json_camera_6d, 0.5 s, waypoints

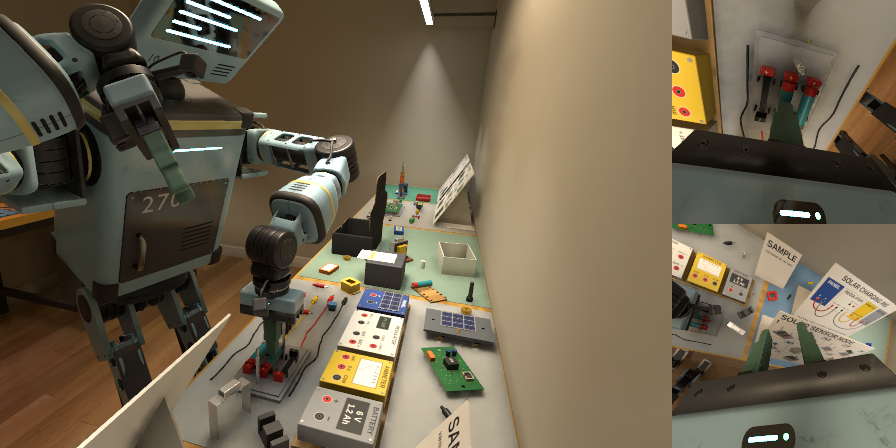R -188 -44 463, 48 87 -9, 21 -21 -95, 36. L -125 239 748, -4 96 29, -96 -12 27, 0. Base. Camera 505, 5 -96 -29
{"right": {"position": [-0.188, -0.044, 0.463], "rotation": [0.850, -0.444, 0.283, 0.205, -0.214, -0.955], "gripper": 0.036}, "left": {"position": [-0.125, 0.239, 0.748], "rotation": [-0.290, 0.264, -0.920, -0.956, -0.125, 0.266], "gripper": 0.000}, "base": [0.000, 0.000, 0.000]}

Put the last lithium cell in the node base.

{"right": {"position": [-0.188, -0.042, 0.462], "rotation": [0.851, -0.443, 0.282, 0.206, -0.213, -0.955], "gripper": 0.036}, "left": {"position": [-0.120, 0.187, 0.734], "rotation": [-0.338, 0.257, -0.905, -0.940, -0.142, 0.311], "gripper": 0.024}, "base": [0.000, 0.000, 0.000]}
